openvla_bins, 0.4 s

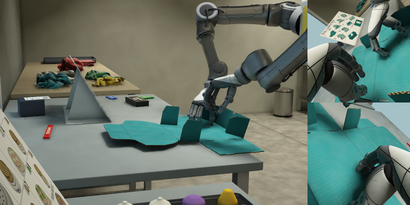R 207 88 1665, 3 99 12, -73 10 -67, 71, tips 12 7 134, 25 94 135, 6 94 135, -11 95 131. L 221 24 1479, -32 93 17, 67 35 -65, 16, tips 16 -35 134, 25 -67 135, 7 -67 135, -11 -67 131. Base. Camera 1182, 0 -98 -18

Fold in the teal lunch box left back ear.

128 128 127 128 128 128 138 128 128 128 128 128 128 129 127 129 128 128 128 159 123 94 174 98 119 59 127 131 128 128 125 128 128 125 128 128 125 128 128 128 128
